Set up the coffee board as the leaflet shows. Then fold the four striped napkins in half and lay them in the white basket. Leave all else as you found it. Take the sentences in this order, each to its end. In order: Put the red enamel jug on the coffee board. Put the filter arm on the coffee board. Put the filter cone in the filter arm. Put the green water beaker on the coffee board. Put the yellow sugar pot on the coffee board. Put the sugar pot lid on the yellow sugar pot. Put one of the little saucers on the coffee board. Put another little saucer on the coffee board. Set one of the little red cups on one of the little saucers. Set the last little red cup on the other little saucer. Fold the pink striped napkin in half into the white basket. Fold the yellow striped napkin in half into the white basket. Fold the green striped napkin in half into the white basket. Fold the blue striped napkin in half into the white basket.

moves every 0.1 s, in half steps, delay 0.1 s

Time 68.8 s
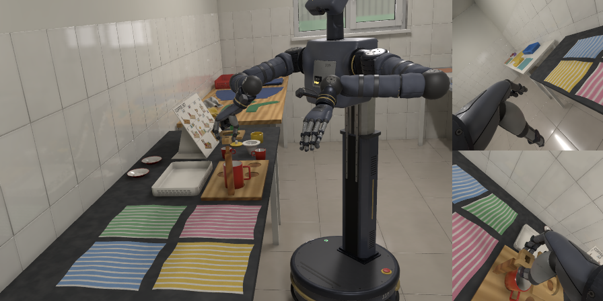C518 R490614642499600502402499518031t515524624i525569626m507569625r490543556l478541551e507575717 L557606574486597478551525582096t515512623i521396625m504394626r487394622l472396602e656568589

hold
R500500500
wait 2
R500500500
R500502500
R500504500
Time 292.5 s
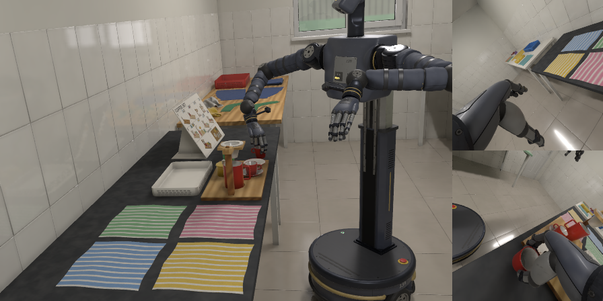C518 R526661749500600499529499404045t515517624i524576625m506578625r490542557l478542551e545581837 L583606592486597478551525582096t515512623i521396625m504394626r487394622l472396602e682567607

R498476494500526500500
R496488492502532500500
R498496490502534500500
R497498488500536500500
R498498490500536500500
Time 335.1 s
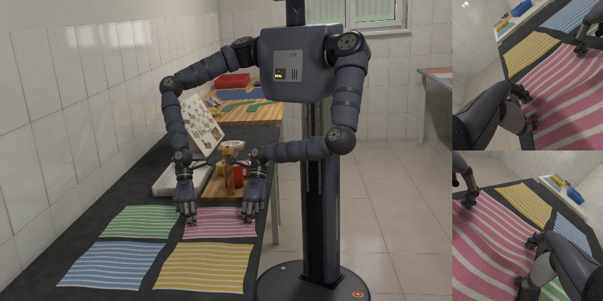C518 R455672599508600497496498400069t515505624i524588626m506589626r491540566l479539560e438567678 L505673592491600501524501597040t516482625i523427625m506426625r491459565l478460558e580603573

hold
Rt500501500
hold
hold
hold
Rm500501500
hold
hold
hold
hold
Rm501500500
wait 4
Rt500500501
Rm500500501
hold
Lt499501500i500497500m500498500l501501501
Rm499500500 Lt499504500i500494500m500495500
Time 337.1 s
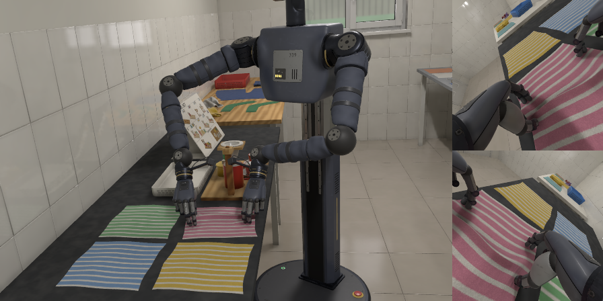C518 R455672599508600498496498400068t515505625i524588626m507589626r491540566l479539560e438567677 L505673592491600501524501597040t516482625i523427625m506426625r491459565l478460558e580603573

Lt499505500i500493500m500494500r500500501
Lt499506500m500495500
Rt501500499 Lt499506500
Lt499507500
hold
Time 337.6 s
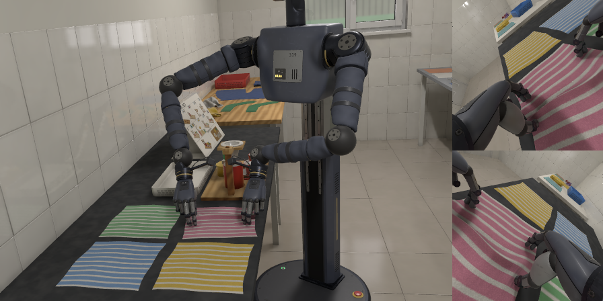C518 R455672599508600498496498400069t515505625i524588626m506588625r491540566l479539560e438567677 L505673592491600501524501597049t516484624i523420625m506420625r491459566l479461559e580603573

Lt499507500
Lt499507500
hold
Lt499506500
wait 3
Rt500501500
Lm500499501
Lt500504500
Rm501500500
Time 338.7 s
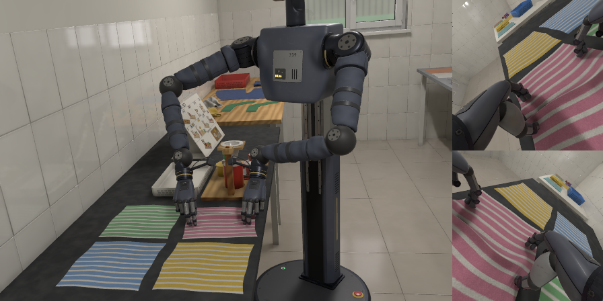C518 R455672599508600497497498400069t515505624i524588626m506588625r491540566l479539560e438567677 L505673592491600501524501597053t515488624i523420625m506419625r491459566l479461559e580603573

Lt500502500
Lt500501500
Lt500499500
Rt500501501
Lt500498500
hold
Rm499500500 Lt500498500
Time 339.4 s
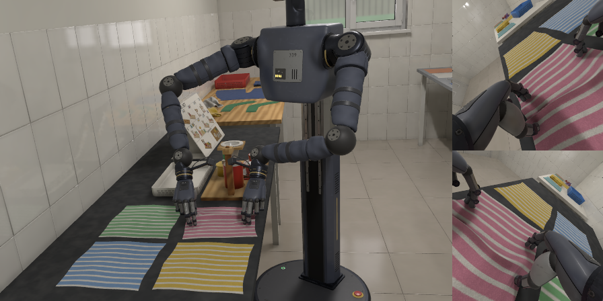C518 R455672599508600498496498400068t515506625i524588626m507589625r491540566l479539560e438567677 L505673592491600500524502597055t515490624i523420625m506419626r491459566l479461559e580603574

Lt500497500
hold
Lt500496500
Rt500500499
hold
Lt500497500m500500499
hold
Lm500501500
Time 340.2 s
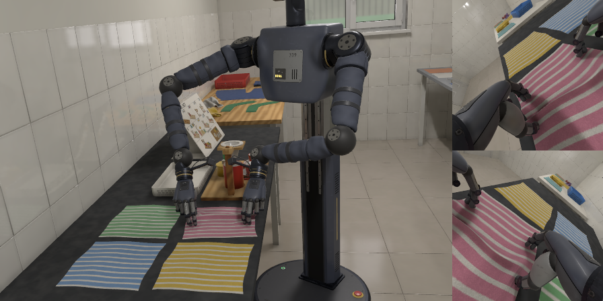C518 R455673599508600498497498400068t515505624i524588626m506589625r491540566l479539560e438567677 L505673592491600500524502597054t515488624i523420625m506418625r491459566l479461559e580603574

Rm500499501
Lt501497500
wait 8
Lt501496500
hold
Rm500501500
hold
hold
hold
Li500501500m500501500
R500504500t500500501 L499504497t501491499i500504499m500504499r499500498l500499499
Lt501484498i500507499m500507499r499500497l500500497
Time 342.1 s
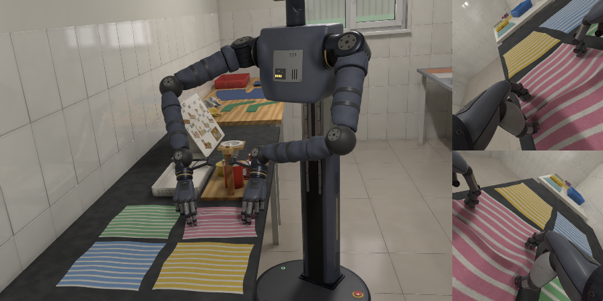C518 R455672599508600497496498400068t515506624i524588626m506589625r491540566l479539560e438567678 L505673593491600501524501597052t515487624i523421625m506419625r491459566l479461559e580603574

Lt501482498i500508500m500508499
Rt500499500m500500499 Lt500488499r500500497l501500497
Lt500496500i500504500m500504500r500500497
Lt500501501l501499498
Rm500500501 Lt500502501m500503501r500500497l500500498
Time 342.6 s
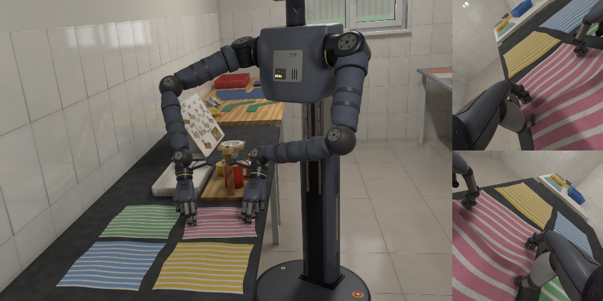C518 R455672599509600498496498400068t515505625i524588626m506588625r491540566l479539560e438567677 L505673592491600501524502597028t516471623i523430625m507427624r490460561l479461555e580603574

Lr500499498l500499499
Rt501499500 Lt500503500m500502500r500499499
Li500501500r500499501l500500501
Lr500500502l500500502
Lt499502501r500500503l500501503
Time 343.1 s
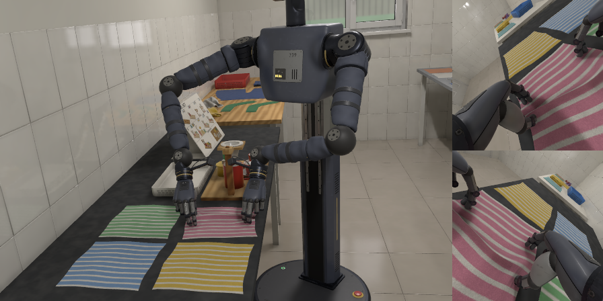C518 R455672599508600498496498400068t515505625i524588626m506588625r491540566l479539560e438567677 L505673592491600500524502597028t516473623i523431625m507428625r490459560l479460554e580603574

hold
Li500499501r500500502
Ll501500501
Lr500501502l501500501
Rm500501500 Li500501500
Ll500500501
Lm500501501
Rt500499499
hold
Li500501500m500501500
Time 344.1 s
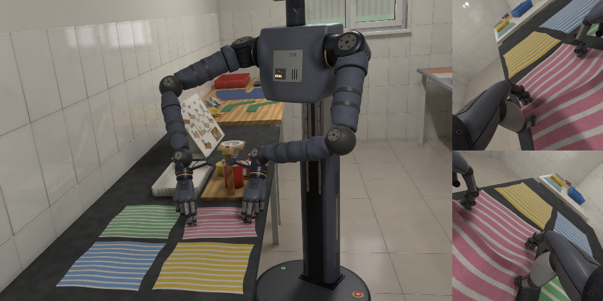C518 R455672599508600498496498400068t515505624i524588626m506588625r491540566l479539560e438567677 L505673592491600501524502597027t515473624i523431626m507430625r490460565l479461558e580603574

Lt500501500
hold
hold
Rt500500501
hold
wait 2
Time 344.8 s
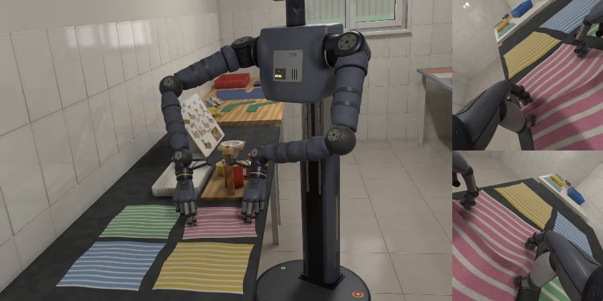C518 R455672599508600498496498400068t515505624i524588626m506589625r491540566l479539560e438567677 L505673592491600500524502597027t515473624i523432626m507430625r490460565l479461558e580603574

hold
Rm499501501
hold
hold
Rt501499500
hold
Rm500501500
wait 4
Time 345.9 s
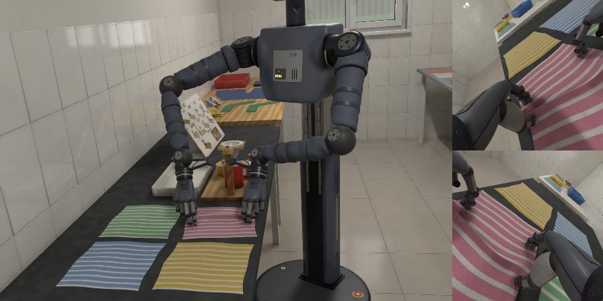C518 R455672599508600498497498400068t515505625i524588626m506588625r491540566l479539560e438567677 L505673592491600500524502597027t515473624i523432626m507430625r490460565l479461558e580603574

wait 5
Rt501499499
hold
hold
hold
Rt500500501
hold
hold
Rt499500500
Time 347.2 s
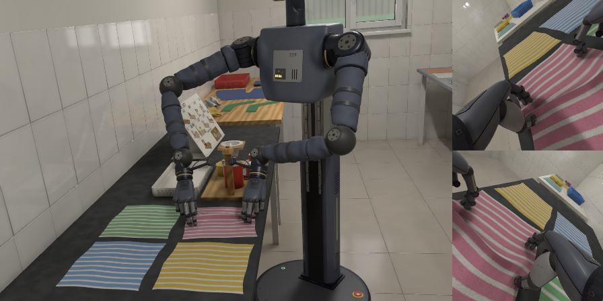C518 R455672599508600497496498400069t515505624i524588626m506588625r491540566l479539560e438567678 L505673592491600500524502597027t515473624i523432626m507430625r490460565l479461558e580603574

Rm500501500
Rt499498500i500502500m501504500
R500504500503500499500 L502504501503500499500t500503501i500499500m499500500r500500501l500500501
R500504500504500500500t499496500i500503500m500506500 Lt500506501i500495500m500497500
Rt499496500 L502504501504500500500t500507500i500494499m500496500
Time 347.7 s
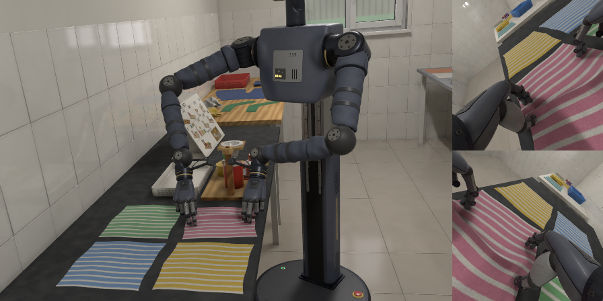C518 R455672599509600499496499400071t515504625i524590626m507589625r491540566l479539560e438567677 L505673592491600501524501597028t515474624i523431626m506430625r490460565l479461559e580603573

R500504500504500500500t500497500i500502500m500507501 L502504501505500498500t500509500i500494499m500495500
Rm500507501 Lt500510500i500495500m500493501
Rt501499500i500502500m500509501 Lt500508500i500495500m500492501
R498506499503500499500 Lt500504500m500490501
Rt500499500m500510500 L500504496i500498500m499490501
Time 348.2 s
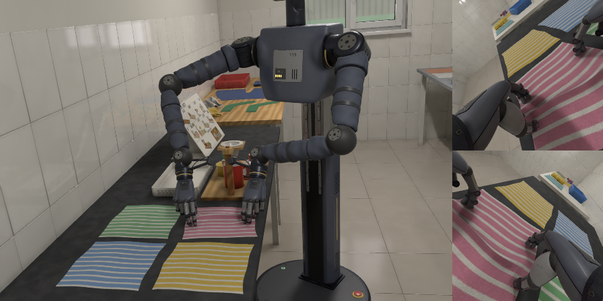C518 R455672600508600500496501400078t515500625i524593626m507592625r491540566l479539560e438565675 L505673593492600503524499597048t515486624i523422625m507424624r490460566l478461559e580603573

Lm499491501
Rt500498500i500502500m500511500 Lt500502500i500497500m500490501
Rt500499500m499511500 Lm500490501
Rm499511501 Lm500490502
hold
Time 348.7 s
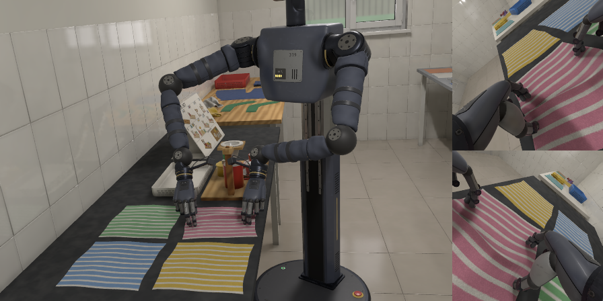C518 R455672600509600500496501400082t515498625i524595626m507594625r491540566l479539560e438565675 L505673593492600503524499597054t515487624i523419625m506418624r490460566l478461559e581603573

Rt500499500i500501500m499512500 Lt500503500i500497500m500490502
hold
Lm500490501
L501506494
Rt500499500i500501500m500510500 Lt500503500i500497500m500488501
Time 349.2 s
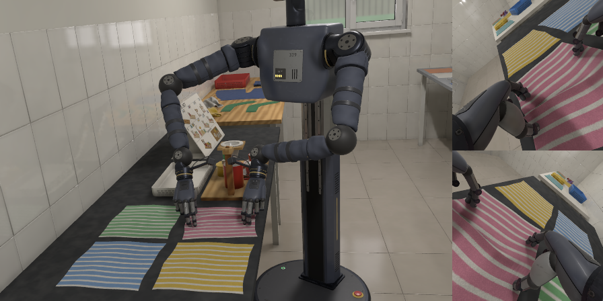C518 R455672600508600500496501400085t515497624i524596626m506598625r491540566l479539560e438565675 L505673593492600503524499597060t515490624i523416625m506415625r490460566l478461559e580603573

Lm500489501
Rt500499500 L501506494503500499500m500489501
Rm500508500
Rt500498500i499502500m500509499 Lt500503500i500497500m500488501
hold
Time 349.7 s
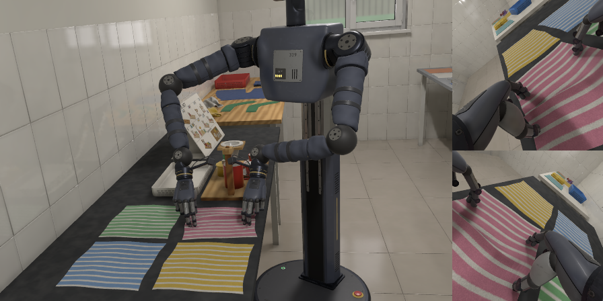C518 R455672600508600500496500400089t515495624i524598626m506600626r491540566l479539560e438565675 L506673593492600503524499597066t515493624i523413625m506412625r490460566l478461559e581603573

Ri500501500m500508499
Rm500506499 Lm500488501
Rm500505500
Rm500504500
Rm500503500
hold
Rm499502500
Rm499502500 L499506493500500500500m500490500
R499502497498500499500m500501501 L501504494497500501500
R498500499496500500500 L500502496496500500500
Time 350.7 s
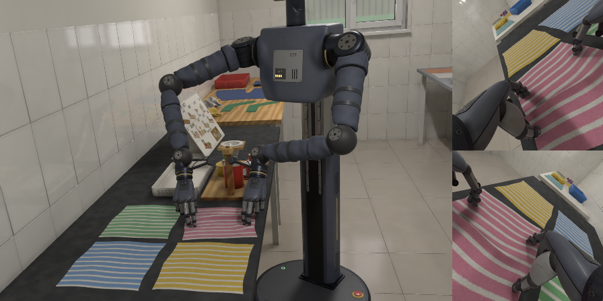C518 R455672600508600500496501400092t515494624i524599626m506602625r491540566l479539560e438565675 L506672593492600503524499597071t515495624i523411625m506407626r490460566l478461559e581603573

R500500500494500499500m500500501 L501500498495500502500m500497500
R499500502493500501500 L499500502495500502500m500501500
R500500504i500501500m500502500 L502500505t500499500i500502500m500497499
R500502504t500506501i500498500m500499499l500500499 L502502505t500494500i500504500m500501500
R501502507t500511502i499495501m500495500r499500497l500500498 L501502507t501489500i500506500m500504500r500500497l501500498
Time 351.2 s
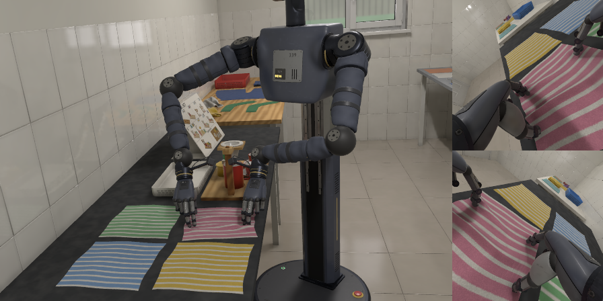C518 R455672600508600495496496400092t515495625i524599626m506603626r491540566l479539560e438569680 L506673592491600498524504597074t515495624i523411625m506401625r490460566l478461559e580603574

R500502509t501516502i499493501m500492500l501500497 L500502509t500502500i500498500m500510500r500500501l501500500
R502502510t501497500i500502500m500498500r500500501l500500501 L502502510t500505500r500500501l500500501
R502502510t501494499 L502502510t500508500
R502504510t501491498l500500502 L501502512t500508500
R501502512t500493498i500501499 L502502514
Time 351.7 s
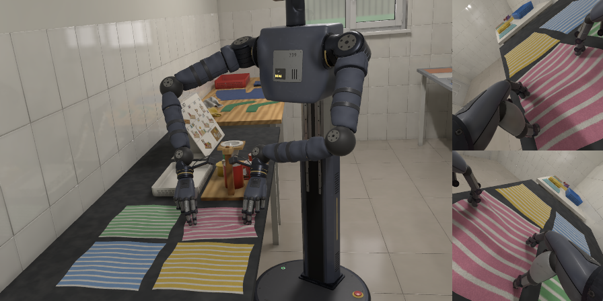C518 R455672602508600496496496400085t515498626i523598626m506598626r490540565l478539559e438569682 L506673595491600499524503597067t515492624i523411625m506410625r490460566l479461559e580604575

R502502514 L503502515t501507499
R502502514 L503502515497500501500
R502500513t500497499 L502502514
R502500513 L501502512t500503500
R502500510t500499499 L502502510
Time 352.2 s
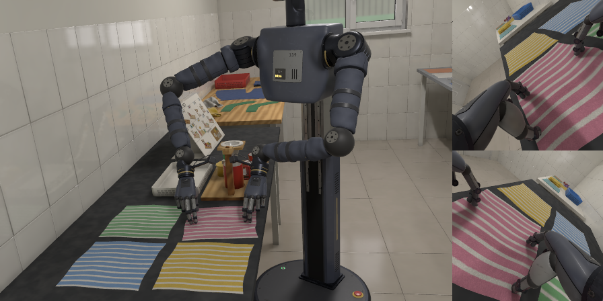C518 R456672605508600496496496400092t515492624i524599625m506598625r490540566l479539559e437569687 L506673598490600498524504597072t515497624i523411625m506410625r490460566l478461560e580605577

Rt500501500 L503502508
R500500504t499502500 L501502507t500503500
Rt500502501 Lt500502500
Rt500502501 L501502503500500500500
Rt500502501
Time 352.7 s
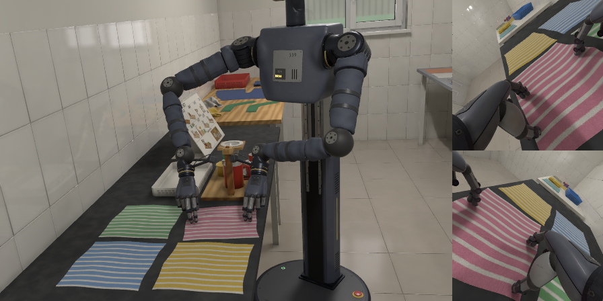C518 R456672607508600495496496400091t515493624i524599625m506598625r490540566l479539559e437569688 L507673599490600498524504597071t515497624i523411625m506410625r490460566l478461560e579606578

hold
Lt500502500
Rt499502500
R500498500 L500500500e496496495
R500494500 L500496500
R500490500 L500492500
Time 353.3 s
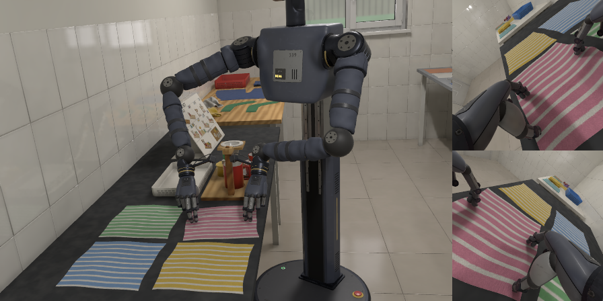C518 R456672607508600495496496400089t515495624i524599625m506598625r490540566l479539559e437569688 L507672600490600498524504597071t515497624i523411625m506410625r490460566l478461560e579606577

R500490496t500502500i500498500m500499500 L498490499t500498500i500502500m500501500
R499492488500496500500t501506501i500496501m500497500r500500499l500500499 L498490495500498500500t500492500i500505500m500503500r500500498l500500499
R500494482498494499500t500504500i500495500m500495500r500500501l501500500 L499492493500496500500t500499500i500502500m500501500r499500500l501500500
R499496477498494499500t500502500i500499500m500499500 L499496488497494501500t500499500m500501500r500500501
R500500475500494500500t500510501i500495501m500496500r500501499l500500499 L496498487497492501500t500499500i500500501m500502500r500500501
